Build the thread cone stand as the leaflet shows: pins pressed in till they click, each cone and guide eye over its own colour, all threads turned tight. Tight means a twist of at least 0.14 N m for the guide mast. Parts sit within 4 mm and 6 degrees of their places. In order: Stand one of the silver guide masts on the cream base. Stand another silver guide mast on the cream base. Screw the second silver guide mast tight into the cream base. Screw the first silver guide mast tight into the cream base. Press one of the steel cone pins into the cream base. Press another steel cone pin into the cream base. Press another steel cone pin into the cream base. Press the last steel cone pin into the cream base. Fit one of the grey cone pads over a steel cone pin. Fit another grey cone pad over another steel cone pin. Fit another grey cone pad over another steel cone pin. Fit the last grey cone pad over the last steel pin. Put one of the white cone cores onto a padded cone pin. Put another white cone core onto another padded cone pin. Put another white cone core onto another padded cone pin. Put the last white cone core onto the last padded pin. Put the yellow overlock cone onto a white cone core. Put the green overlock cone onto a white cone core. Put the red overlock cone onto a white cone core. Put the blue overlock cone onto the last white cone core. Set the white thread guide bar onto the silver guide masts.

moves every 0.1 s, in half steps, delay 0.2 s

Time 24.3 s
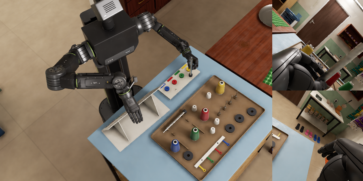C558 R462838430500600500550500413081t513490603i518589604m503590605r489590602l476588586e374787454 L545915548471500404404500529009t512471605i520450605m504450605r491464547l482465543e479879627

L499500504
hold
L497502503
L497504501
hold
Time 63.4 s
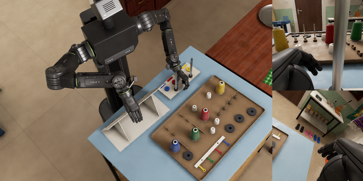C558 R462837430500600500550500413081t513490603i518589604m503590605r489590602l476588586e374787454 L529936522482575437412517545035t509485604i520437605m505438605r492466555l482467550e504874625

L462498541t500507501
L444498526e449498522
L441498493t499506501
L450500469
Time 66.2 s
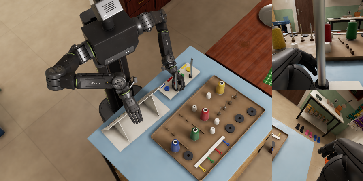C558 R462838430500600500550500413081t513490603i518589604m503590605r489590602l476588586e374787454 L521936522483575436412517544039t513489605i520437605m505438605r492466555l482467550e498875627

L525500503t498492499
L525498494t498489499
L522498487t498487499
L520500482t501486499
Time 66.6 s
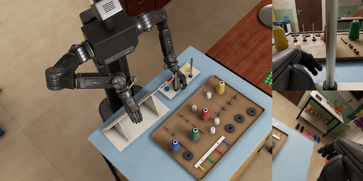C558 R462837430500600500550500413081t513490603i518589604m503590605r489590602l476588586e374787454 L525936524482575437412517545042t513492605i520437605m505438605r492466555l482467550e500873627

L523502483t503484499
L527502491t506482498
L512502513t508484498
L488498538t502501500
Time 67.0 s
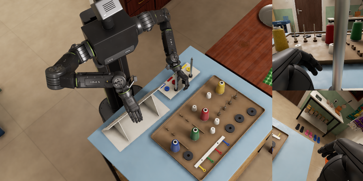C558 R462837430500600500550500413081t513490603i518589604m503590605r489590602l476588586e374787454 L529936522482575437412517545034t509483604i520437605m505438605r492466555l482467550e504874625

L461498543t500507501
L447498529t499509502e449498524
L457498512e468502512
Le486502503
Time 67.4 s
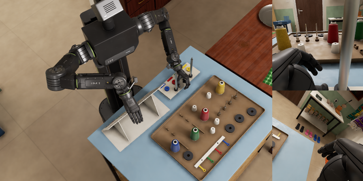C558 R462837430500600500550500413081t513490603i518589604m503590605r489590602l476588586e374787454 L526936527483575437412517544030t513480604i520437605m505438605r492466555l482467550e496872629

L494500500
hold
hold
L482500485
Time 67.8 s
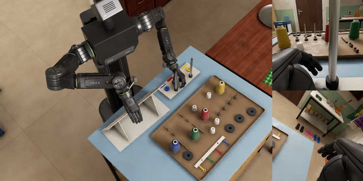C558 R462838429500600500550500413081t513490603i518589604m503590605r489590602l476588586e374787454 L522936527483575437412517544034t512484605i520437605m505438605r492466555l482467550e494873630

L470500466
L483500464
L506498477
L518498496500500500500e525496494
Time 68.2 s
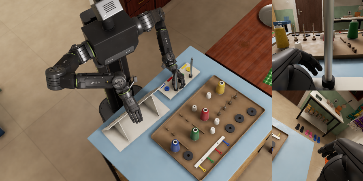C558 R462837430500600500550500413081t513490603i518589604m503590605r489590602l476588586e374787454 L520936524483575436412517544034t513484605i520437605m505438605r492466555l482467550e495875628

L520498509
L520500514t500496499
L524500511t499494499
L526500503t498492499
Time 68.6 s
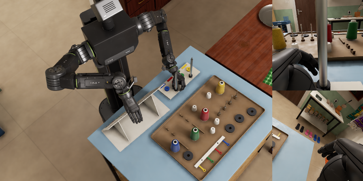C558 R462838430500600500550500413081t513490603i518589604m503590605r489590602l476588586e374787454 L522936523483575436412517544040t514489605i520437605m505438605r492466555l482467550e498874627

L525498494t498489499
L522498487t498487499
L518500481t501486499
L523502483t503484499
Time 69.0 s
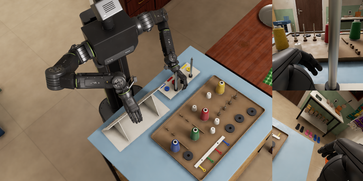C558 R462837430500600500550500413081t513490603i518589604m503590605r489590602l476588586e374787454 L526936524482575437412517544042t510492604i520437605m505438605r492466555l482467550e501874627

L527502491t506482498
L512502513t508483498
L488500538t503500500
L461498543t500507502
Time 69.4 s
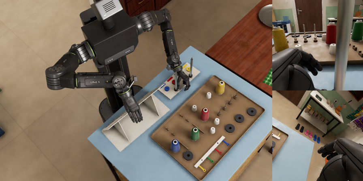C558 R462838430500600500550500413081t513490603i518589604m503590605r489590602l476588586e374787454 L530936522482575437412517545028t512478603i520437605m505438605r492466555l482467550e504874625

L444498526t499509502
L440498495e470510502
L450500469
L479500465
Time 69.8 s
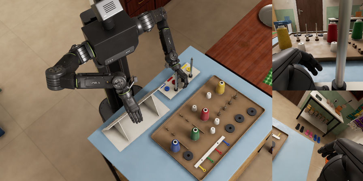C558 R462837430500600500550500413081t513490603i518589604m503590605r489590602l476588586e374787454 L524936527483575436412517544033t513482605i520437605m505438605r492466555l482467550e495873629

L506498477
L520498497
L521498512
L522500515
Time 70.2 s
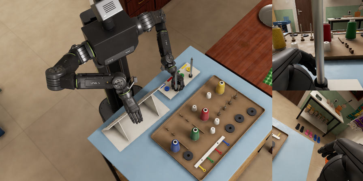C558 R462838429500600500550500413081t513490603i518589604m503590605r489590602l476588586e374787454 L520936522483575436412517544036t513486605i520437605m505438605r492466555l482467550e497875627

L524500511t499494499
L525500501t498492499
L525498494t498490499
L522498487t498487499
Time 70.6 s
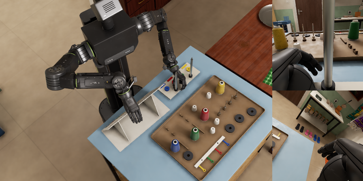C558 R462837430500600500550500413081t513490603i518589604m503590605r489590602l476588586e374787454 L524936524483575436412517544041t514491605i520437605m505438605r492466555l482467550e498874627

L520500482t501486499
L523502483t503483499
L527502491t506481498
L513504511t508481498
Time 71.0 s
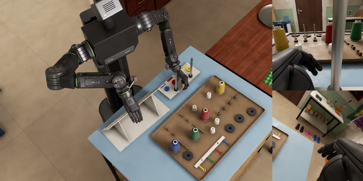C558 R462837430500600500550500413081t513490603i518589604m503590605r489590602l476588586e374787454 L527935523482575437412517545043t507493604i520437605m505438605r492466555l482467550e503873626

L489500536t503499500
L461498543t500507501
L443496528t499509502e448498521
L440498495e469510504
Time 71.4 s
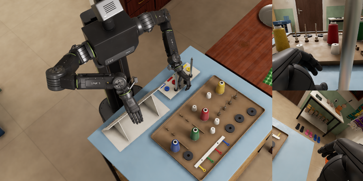C558 R462838429500600500550501413081t513490603i518589604m503590605r489590602l476588586e374787454 L529936525482575437412517544026t514476603i520437605m505438605r492466555l482467550e498873628

L452500470e492518486
L481500465
L506498477
L518498496
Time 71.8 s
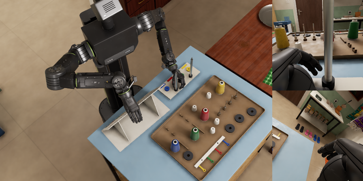C558 R462837430500600500550500413081t513490603i518589604m503590605r489590602l476588586e374787454 L520936524483575436412517544034t513484605i520437605m505438605r492466555l482467550e495875628

L520498509
L520500514
L524500511t499494499
L526500503t498492499
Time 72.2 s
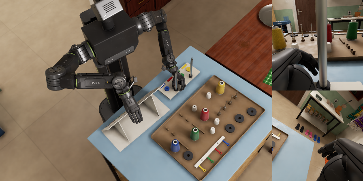C558 R462837430500600500550500413081t513490603i518589604m503590605r489590602l476588586e374787454 L522936523483575436412517544039t514489605i520437605m505438605r492466555l482467550e497874627

L527500495t498490499
L522498487t498487499
L520500482t500486499
L523500483t503484499
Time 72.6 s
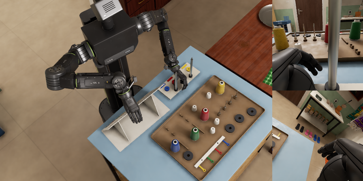C558 R462837430500600500550500413081t513490603i518589604m503590605r489590602l476588586e374787454 L526936524483575436412517544042t510492605i520437605m505438605r492466555l482467550e500874627

L527502491t506481498
L513502511t507482498
L488500538t502500500
L461498543t500507501
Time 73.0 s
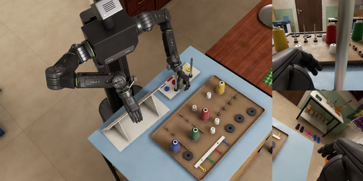C558 R462838430500600500550500413081t513490603i518589604m503590605r489590602l476588586e374787454 L530936522482575437412517545028t512478603i520437605m505438605r492466555l482467550e503874625

L444498526t500509502e448500521
L441498493e469512504
L452500470e491520488
L480500467t500501500e511516483
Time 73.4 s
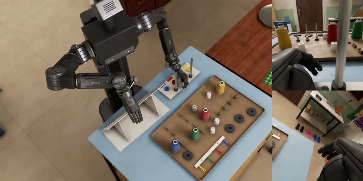C558 R462837430500600500550500413081t513490603i518589604m503590605r489590602l476588586e374787454 L524936527483575436412517544033t513482604i520437605m505438605r492466555l482467550e495873629

L506500477
L518498496
L520498509
L520498514t499496500
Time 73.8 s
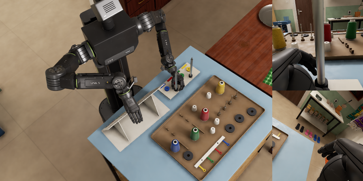C558 R462838429500600500550500413081t513490603i518589604m503590605r489590602l476588586e374787454 L521936522483575436412517544036t513486605i520437605m505438605r492466555l482467550e497875627

L524500511t498494499
L526500503t498492499
L527500495t497489499
L522498487t499487499
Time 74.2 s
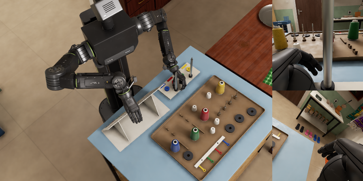C558 R462837430500600500550500413081t513490603i518589604m503590605r489590602l476588586e374787454 L524936524483575436412517544042t514492605i520437605m505438605r492466555l482467550e498874627

L520498482t501485499
L525500484t502481499
L531502492t504477498
L519502513t505473498
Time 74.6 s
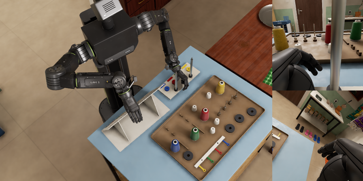C558 R462837430500600500550500413081t513490603i518589604m503590605r489590602l476588586e374787454 L527936523482575437412517545047t509497604i520437605m505438605r492466555l482467550e502874626

L495502532t507472497
L463500538t502498500
L447496528t500509502
L454498515t499512502
